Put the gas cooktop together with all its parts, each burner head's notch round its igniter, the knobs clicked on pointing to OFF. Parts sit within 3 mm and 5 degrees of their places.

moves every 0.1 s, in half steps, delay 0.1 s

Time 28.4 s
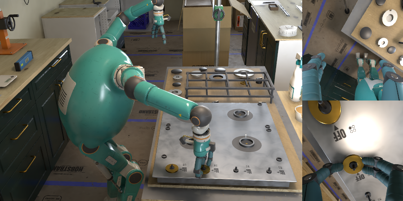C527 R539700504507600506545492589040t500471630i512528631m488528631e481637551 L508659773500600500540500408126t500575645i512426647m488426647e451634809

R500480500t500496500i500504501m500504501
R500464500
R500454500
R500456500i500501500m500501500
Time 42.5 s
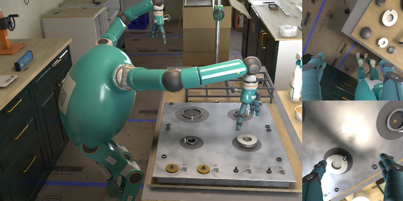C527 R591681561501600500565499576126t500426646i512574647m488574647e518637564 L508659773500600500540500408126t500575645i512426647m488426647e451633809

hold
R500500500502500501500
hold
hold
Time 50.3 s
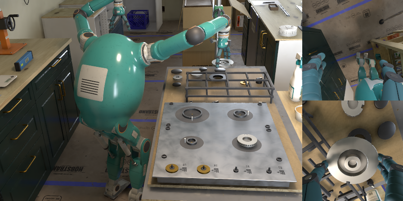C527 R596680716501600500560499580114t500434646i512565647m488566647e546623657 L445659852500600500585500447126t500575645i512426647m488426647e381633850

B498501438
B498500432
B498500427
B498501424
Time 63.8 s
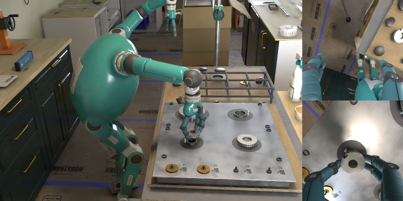C527 R534688549501600501572499569049t500467645i512532646m488533646e477631597 L529659809500600500524500403126t500575645i512426647m488426647e479633854

R492526498498500495500
R492528498500500496500
R497522501
R500518500
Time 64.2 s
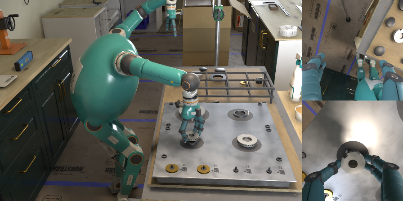C527 R533693549503600501572497569049t500467645i512532646m488533646e474631596 L529659809500600500524500403126t500575645i512426647m488426647e479633854

R500516500
hold
R500502500
hold
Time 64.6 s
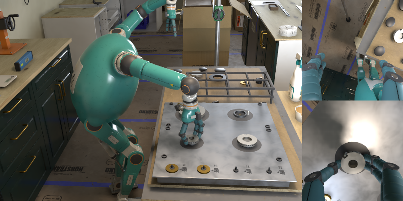C527 R533695549503600500572497569049t500467645i512532646m488533646e474632596 L529659809500600500524500403126t500575645i512426647m488426647e479633854

hold
Rt500511498i500491498m500490498
R500500500t500501500i500499500m500499500
R500498500t500499500i500501500m500502500
R500496500t500498500i500503500m500503500
R500480500t500497500i500504500m500504500
R502464505t500492500i500508500m500507500
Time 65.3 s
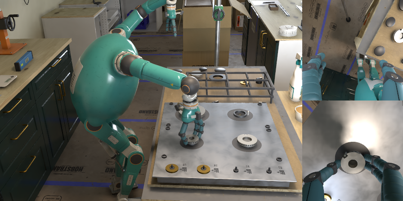C527 R533694549503600501572497569054t500464645i512535647m488536647e474631596 L529659809500600500524500403126t500575645i512426647m488426647e479633854

R510462536500498500500t500484500i500515500m500515500
R518468570500496500500t500487500m500512500
R525474593500496500500m500508500e469490505
R526482605500496500500
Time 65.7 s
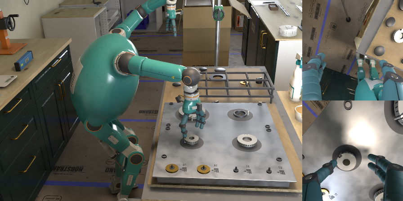C527 R536686559503600500571498571081t500450645i512548647m488548647e469629597 L529659809500600500524500403126t500575645i512426647m488426647e479633854

R528488610500496500500
R526488609502496501500
R525488608502496501500
R524490610502496501500
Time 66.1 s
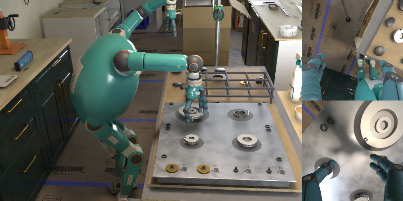C527 R542683583503600500569498573084t500449645i512550647m488550647e467626598 L529659809500600500524500403126t500575645i512426647m488426647e479633854

R524492610502496501500
R524492610502494501500
R524494610e535510496
R521494611502496501500e544514496
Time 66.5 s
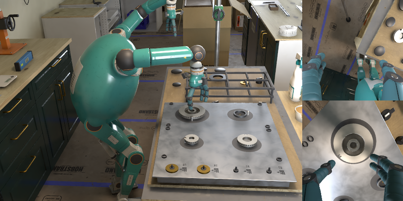C527 R547681607502600500566499575084t500449645i512550647m488550647e472627598 L529659809500600500524500403126t500575645i512426647m488426647e479633854

R519494610502496501500e552514498
R519496610502496501500
R519498610500494500500
R519498610500494500500
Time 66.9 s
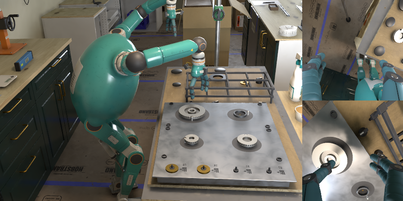C527 R551680632502600500564499577084t500449645i512550647m488550647e486630598 L529659809500600500524500403126t500575645i512426647m488426647e479633854

R517498611502496501500
R516500613502496501500
R515502611502496501500
R515502611500496500500
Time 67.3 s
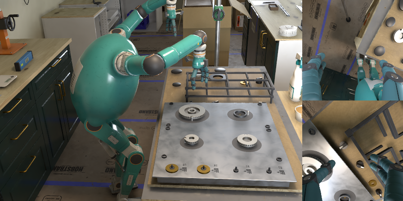C527 R555680656502600500561499579084t500449645i512550647m488550647e506637604 L529659809500600500524500403126t500575645i512426647m488426647e479633854

R512502612500496500500e599528557
R512504612502496501500e592520567
R510504611502496501500
R509504604500496500500
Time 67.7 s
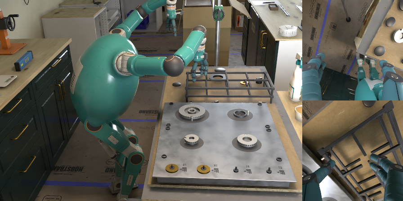C527 R557680681501600500558499581084t500449645i512550647m488550647e527643618 L529659809500600500524500403126t500575645i512426647m488426647e479633854

R506504578500496500500
R504504553
R502502525
hold
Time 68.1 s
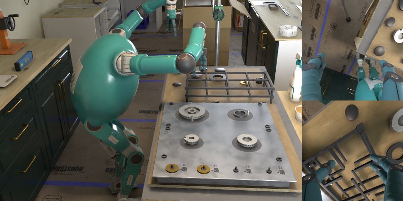C527 R558681696501600500557500582084t500449645i512550647m488550647e536645628 L529659809500600500524500403126t500575645i512426647m488426647e479633854

hold
hold
B501501504
B502503517
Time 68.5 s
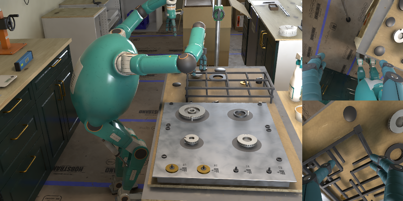C527 R558681696501600500557499582084t500449645i512550647m488550647e536645628 L529659809500600500524500403126t500575645i512426647m488426647e479633854

B503505534
B505508550
B506510560
B506510565
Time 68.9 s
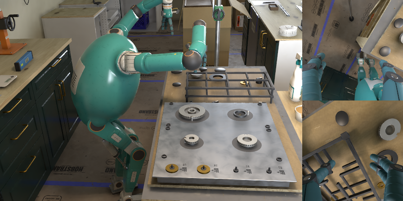C527 R562681713501600501547499588084t500449645i512550647m488550647e549645647 L519659822500600500535500406126t500575645i512426647m488426647e462633862

B506510564
B506509557
B505507545
B503505530
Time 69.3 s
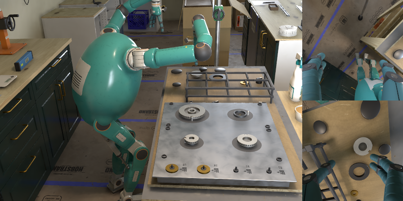C527 R563681742501600500530499595084t500449645i512550647m488550647e562645672 L501659841500600500551500414126t500575645i512426647m488426647e439633869

hold
hold
hold
hold
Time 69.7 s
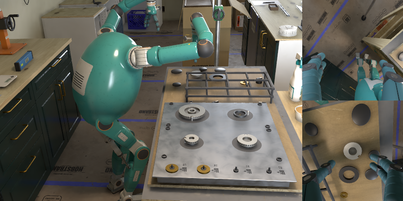C527 R562681747501600501526499596084t500449645i512550647m488550647e563645675 L497659844500600500554500416126t500575645i512426647m488426647e436633870

hold
hold
hold
hold
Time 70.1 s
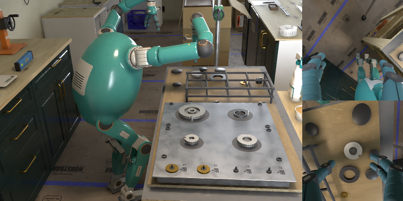C527 R563681747501600501526499596084t500449645i512550647m488550647e563645675 L498659844500600500554500416126t500575645i512426647m488426647e436633870

R500520500
R499542502
R500560500
R500570500
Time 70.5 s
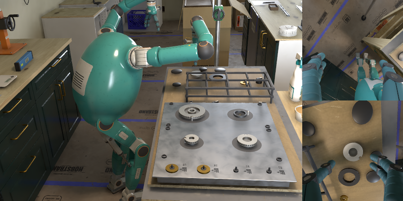C527 R563689747501600501526499596084t500449645i512550647m488550647e564648674 L498659844500600500554500416126t500575645i512426647m488426647e436633870

R502574501500502500500
R501570503
R499556502
R498542499
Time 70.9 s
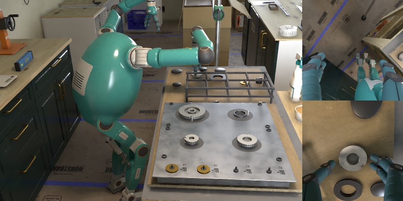C527 R563704748501600500527499596084t500449645i512550647m488550647e564654673 L498659844500600500554500416126t500575645i512426647m488426647e436633870

R500522500
R500506500
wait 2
Rt500506500i500496500m500496500
Rt500507500i500495500
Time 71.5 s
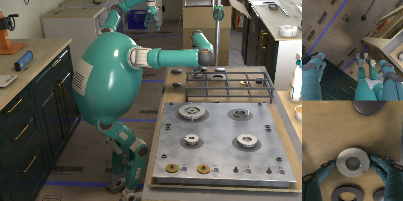C527 R563706748501600501527499596083t500450645i512549646m488549647e564655673 L498659844500600500554500416126t500575645i512426647m488426647e436633870

Ri500495500m500495500
Rt500502500i500495500m500495500
Ri500495500m500495500
Rt500501500i500495500m500495500
Ri500498500m500498500
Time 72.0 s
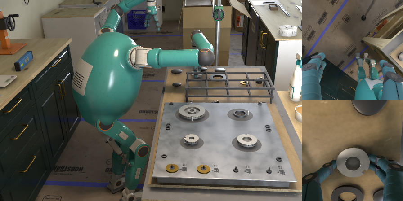C527 R563706748501600501527499596073t500454645i512543647m488544647e564655673 L498659844500600500554500416126t500575645i512426647m488426647e436633870

Rt500511499i500492499m500492499
Rt500520498i500486499m500486499
Rt500522497i500484498m500484498
R500496500t500524496i500481498m500481498
R503478495t500524496i500480498
R505458485500502500500m500481497
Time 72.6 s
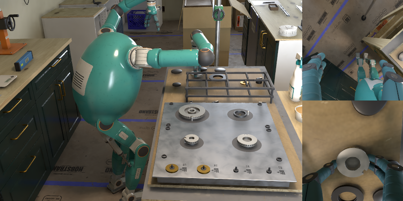C527 R563705747501600500527499596069t500456645i512542646m488542647e564655672 L498659844500600500554500416126t500575645i512426647m488426647e436633870

R510440459500506500500
R514430432500510500500
R517424415500512500500e459446426
R519428412500512500500
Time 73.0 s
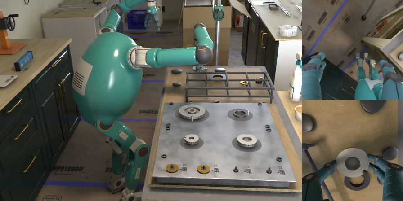C527 R566690734501600501534499594069t500456645i512541647m488542647e558646660 L498659844500600500554500416126t500575645i512426647m488426647e436633870

R521440408499512502500
R521456402499514502500
R524476396498516499500
R525492390498516499500
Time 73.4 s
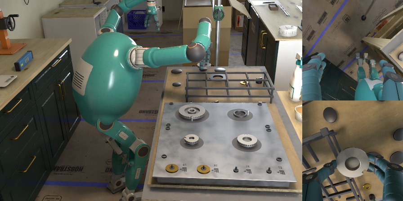C527 R571681713501600501543499590068t500456645i512541647m488542647e545638644 L498659844500600500554500416126t500575645i512426647m488426647e436633870

R524498387500516500500
R524498387500516500500
R525498386500516500500e425474458
R525500386498516499500e433480469
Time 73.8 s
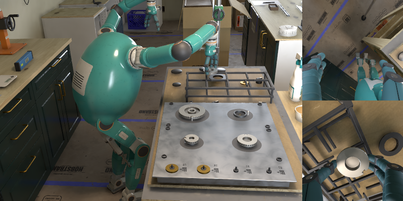C527 R576680688501600501554499584068t500456645i512541647m488542647e527630631 L498659844500600500554500416126t500575645i512426647m488426647e436633870

R526500388498516499500
R524500387500514500500
R524498387500514500500
R524498387498516499500
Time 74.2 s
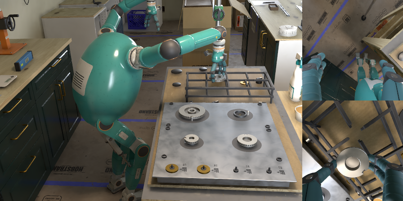C527 R581680663500600501563499578068t500456645i512541647m488542647e515626627 L498659844500600500554500416126t500575645i512426647m488426647e436634870

R526498388498516499500
R526500387498516499500
R526506388498516499500e500508496
R523512389498516499500
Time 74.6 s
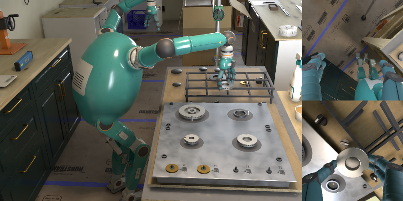C527 R587681638501600501572499569068t500456645i512541647m488542647e512626627 L498659844500600500554500416126t500575645i512426647m488426647e436634870

R525516390500516500500
R525516390500516500500
R525516390497514501500
R521516397497514501500
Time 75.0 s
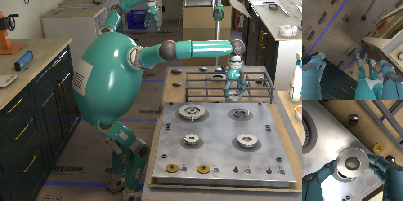C527 R592685614500600501580499560068t500456645i512541647m488542647e519629628 L498659844500600500554500416126t500575645i512426647m488426647e436634870

R517512422498512499500
R513508449
R507502475498502499500
R503500495498502499500
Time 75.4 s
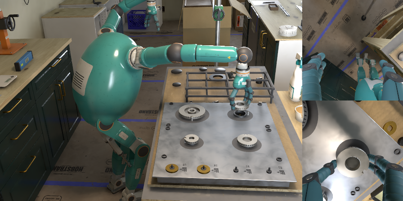C527 R595687601500600501583499556068t500456645i512541647m488542647e526633630 L498659844500600500554500416126t500575645i512426647m488426647e436634870

hold
hold
hold
R502516501
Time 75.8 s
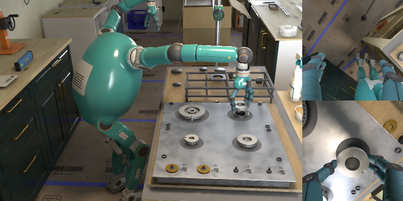C527 R595687601501600500583499555068t500456645i512541647m488542647e525632630 L498659844500600500554500416126t500575645i512426647m488426647e436634870

R503530499501498498500
R500532500
R500524500
R500520500
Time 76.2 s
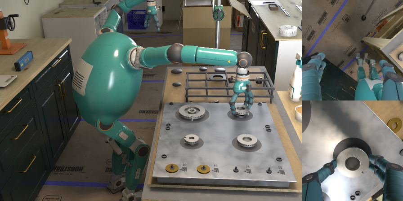C527 R595693601501600501583498556068t500456645i512541647m488542647e525633629 L498659844500600500554500416126t500575645i512426647m488426647e436634870

R500516500502500501500
R500510500
hold
hold
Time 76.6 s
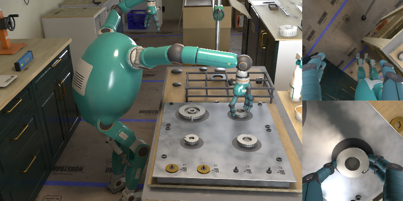C527 R595695601501600501583498556069t500456645i512541647m488542646e525633629 L498659844500600500554500416126t500575645i512426647m488426647e436634870

R500502500t500518498i500486498m500486499
R500500500t500506500i500495500m500495500
Rt500499500i500501500m500501500
R500496500t500498500i500502500m500502500
R500480500t500497500i500503500m500503500
R499464506t500496500i500504500m500504500
R489460537t500494500i500507500m500506500
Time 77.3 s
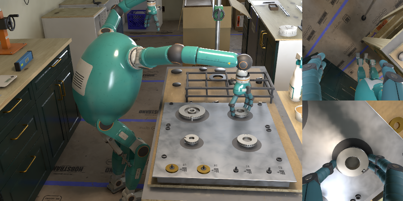C527 R595692601501600501583498556075t500453645i512544647m488545647e525633630 L498659844500600500554500416126t500575645i512426647m488426647e436634870

R480466572t500496500
R470474597
R468480606
R466484610e459486490
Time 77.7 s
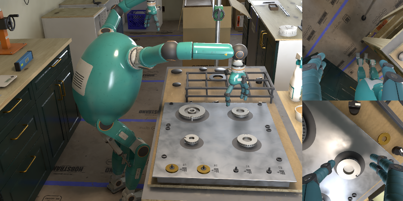C527 R590685618501600501583498556085t500448645i512550647m488550647e514627627 L498659844500600500554500416126t500575645i512426647m488426647e436634870

R466486610
R466488612
R465494609
R465498609
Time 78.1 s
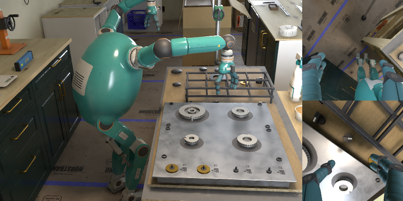C527 R583682642502600500583498556085t500448645i512550647m488550647e508624626 L498659844500600500554500416126t500575645i512426647m488426647e436633870

R463500608
R462500610
R462500610e524506505
R461500608e533514504
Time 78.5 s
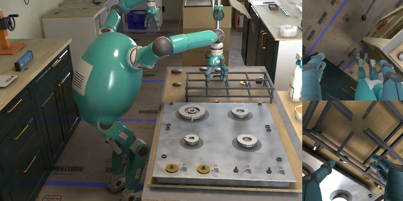C527 R574682666502600500583498556085t500448645i512550647m488550647e510624627 L498659844500600500554500416126t500575645i512426647m488426647e436633870

R461500608
R460502609501502503500
R458502609
R459500607
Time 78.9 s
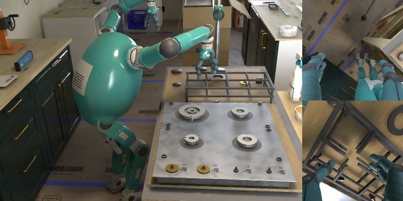C527 R565682690501600500583499556085t500448645i512550647m488550647e522627630 L498659844500600500554500416126t500575645i512426647m488426647e436633870

R459500607500500500500
R458500609
R457502606
R456510603e599554590
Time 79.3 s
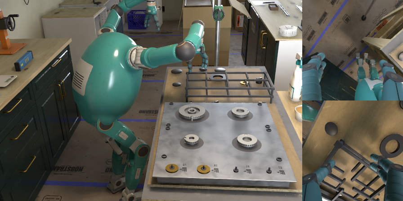C527 R556682713501600500583499556085t500448645i512550647m488550647e544638643 L498659844500600500554500416126t500575645i512426647m488426647e436633870

R456520603e587544602
R456528603
R455534601
R456538599
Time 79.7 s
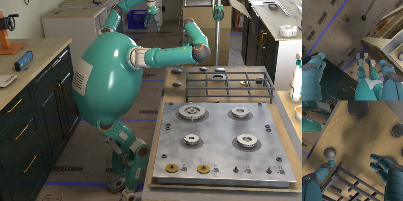C527 R547687736501600500583499556085t500448645i512551647m488550647e561648668 L498659844500600500554500416126t500575645i512426647m488426647e436634870

R456538599
R454538598
R456534590
R465528570
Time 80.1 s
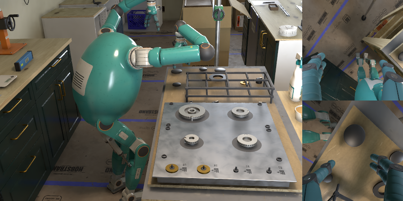C527 R537695757501600500583499555085t500448645i512551647m488550647e567655694 L498659844500600500554500416126t500575645i512426647m488426647e436634870

R478518547
R490508522
R497502505
hold
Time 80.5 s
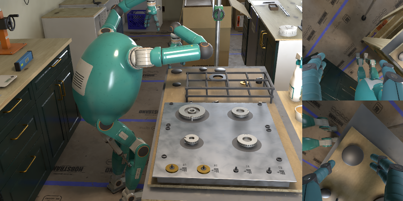C527 R533698766501600500583499555085t500448645i512551647m488550647e567656701 L498659844500600500554500416126t500575645i512426647m488426647e436634870

hold
R500516500t500504500m500499500
R500530500t500510500i500495500m500495500
R500538500499500502500t500503500i500497500m500497500
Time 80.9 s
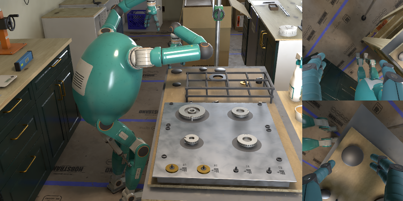C527 R533700766501600500583499555083t500450645i512550647m488550647e567658701 L498659844500600500554500416126t500575645i512426647m488426647e436634870

R500538500t500504500i500496500m500496500
R500530500t500512499i500491500m500490500
R498520499t500499500i500498500m500497500
R500510500t500495500i500501500m500502500
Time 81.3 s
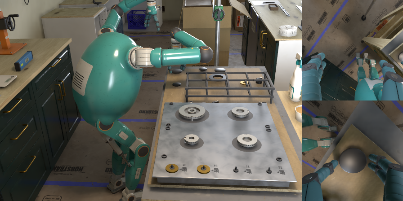C527 R533707766500600500583500555066t500460645i512543647m488542647e567662700 L498659844500600500554500416126t500575645i512426647m488426647e436634870

Rt500491500i500504500m500505500
Rt500496500i500504500m500506500
Rt500499500i500505500
Rt500505500i500497500m500497500
